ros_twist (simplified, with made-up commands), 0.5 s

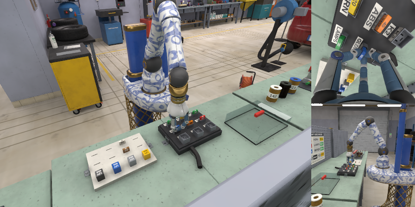R 437 -75 923, 1 0 -100, 100 2 1, 4, tips 0 -14 145, 4 6 145, -6 6 144. Base. Camera 916 -417 1450, -74 37 -56, 47 88 -4

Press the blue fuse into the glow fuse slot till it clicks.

twist: {linear: {x: 0.005, y: 0.001, z: 0.037}, angular: {x: 0.00, y: 0.03, z: -0.02}}
gripper: {position: 0.026}
thumb: {thumb_x: 0.000, thumb_y: -0.026, thumb_z: 0.004}
index: {index_x: 0.035, index_y: 0.013, index_z: 0.004}
middle: {middle_x: -0.025, middle_y: 0.011, middle_z: 0.005}
cmd_vel: {linear: {x: 0.000, y: 0.000}, angular: {z: 0.000}}
